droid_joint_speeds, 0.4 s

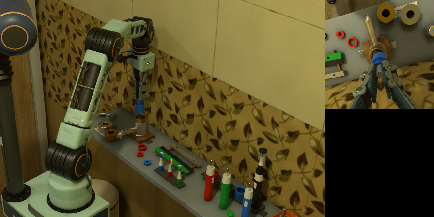R joints -14 29 12 79 -5 73 32, 535 208 191, 0 1 -100, 11 99 1, 10. Torso joints 286. Base. Camera -740 -1078 1181, 64 58 -50, 69 -73 3

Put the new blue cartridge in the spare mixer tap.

[0.02, -0.01, -0.01, 0.07, 0.00, -0.06, -0.02, 1.00, 0.000, 0.000, 0.000, 0.000]
